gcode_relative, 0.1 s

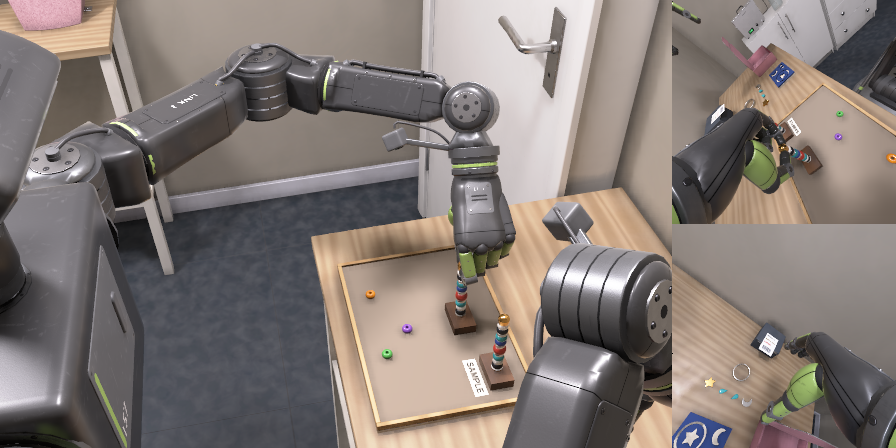R 573 -194 305, 0 0 -100, 100 0 0, 96, tips 15 -12 123, 21 106 124, 4 106 125, -13 107 122, -28 104 102. L 520 182 113, 0 -1 -100, 12 99 -1, 2, tips 17 -34 106, 18 -57 108, 6 -45 63, -10 -42 56, -22 -42 51. Base. Camera 271 -486 853, 9 73 -67, 98 -17 -5

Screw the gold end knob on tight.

T2 G91 G1 X-0.5 Y0.5 Z0.0 A0.0 B0.0 C0.0 S0.0
T2 M100 (thumb) 0.0 4.0 2.0
T2 M100 (index) -1.0 -2.0 2.0
